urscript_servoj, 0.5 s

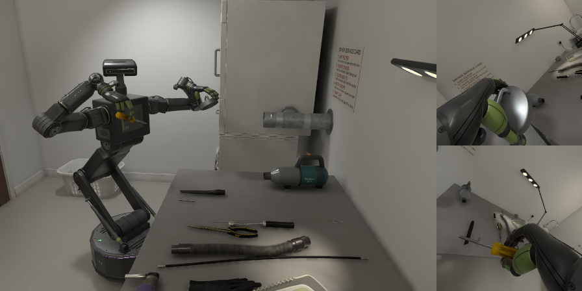R joints 107 72 -49 135 88 -98 57, 353 -251 382, 30 4 -95, 95 8 30, 23, tips 15 27 124, 23 66 125, 6 65 125, -10 43 56, -22 41 51. L joints 76 67 -34 135 53 -85 54, 454 256 380, 60 -4 -80, -80 2 -60, 96, tips 15 14 121, 21 -108 122, 4 -109 125, -12 -106 122, -28 -106 100. Torso joints 324. Base. Camera 1498 -1216 747, -52 79 -33, 83 55 2
servoj([1.8682, 1.2550, -0.8503, 2.3553, 1.5365, -1.7034, 0.9871]) # right
rq_move(193) # right
set_thumb([0.015, 0.027, 0.124]) # right
set_index([0.023, 0.066, 0.125]) # right
set_middle([0.006, 0.065, 0.125]) # right
set_ring([-0.010, 0.043, 0.056]) # right
set_little([-0.022, 0.041, 0.051]) # right
servoj([1.3261, 1.1689, -0.5885, 2.3628, 0.9312, -1.4782, 0.9489]) # left
rq_move(0) # left
set_thumb([0.015, 0.014, 0.121]) # left
set_index([0.021, -0.108, 0.122]) # left
set_middle([0.004, -0.109, 0.125]) # left
set_ring([-0.012, -0.106, 0.122]) # left
set_little([-0.028, -0.106, 0.100]) # left
set_torso([0.324])
set_base([0.000, 0.000, 0.0000])

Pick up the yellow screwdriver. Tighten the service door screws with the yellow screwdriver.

servoj([1.8693, 1.2540, -0.8501, 2.3547, 1.5369, -1.7049, 0.9872]) # right
rq_move(234) # right
set_thumb([0.018, 0.058, 0.112]) # right
set_index([0.021, 0.051, 0.120]) # right
set_middle([0.006, 0.049, 0.118]) # right
servoj([0.9469, 1.3882, -0.5824, 2.3724, 0.4025, -1.1315, 1.2751]) # left
rq_move(8) # left
set_thumb([0.013, 0.004, 0.123]) # left
set_index([0.020, -0.102, 0.124]) # left
set_middle([0.004, -0.098, 0.127]) # left
set_ring([-0.010, -0.101, 0.123]) # left
